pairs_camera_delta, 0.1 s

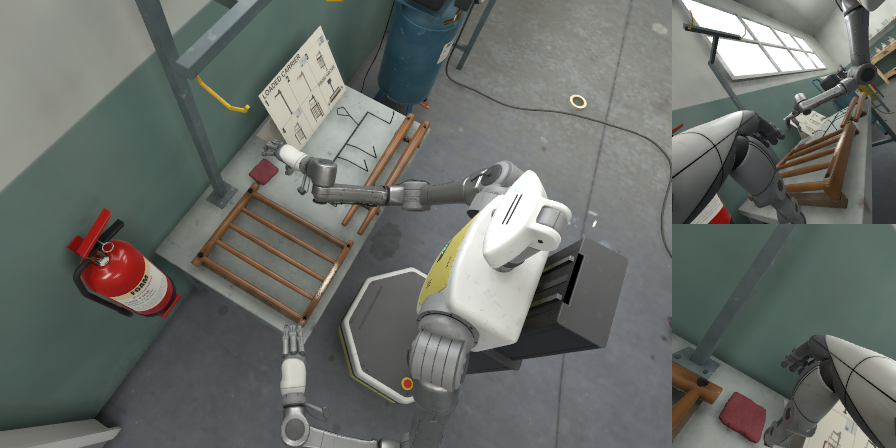R -214 -219 1413, -47 6 88, -65 -69 -30, 90, tips 10 -2 134, 25 103 137, 6 105 135, -11 105 131. L -115 360 1163, -13 -33 94, 1 94 33, 104, tips 9 10 133, 25 -112 135, 6 -113 135, -11 -113 131. Base. Camera 1373, 9 -39 -92

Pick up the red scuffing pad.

R: position x=-17 y=-1 z=+19 rotation rx=-2.9 ry=+3.4 rz=-1.2 grip=-16 thumb thumb_x=+2 thumb_y=+10 thumb_z=+0 index index_x=+0 index_y=-5 index_z=-2 middle middle_x=+0 middle_y=-11 middle_z=+0 ring ring_x=+0 ring_y=-10 ring_z=+0 | L: position x=+0 y=+0 z=+0 | base forward=+0 left=+0 turn_left=+0.0
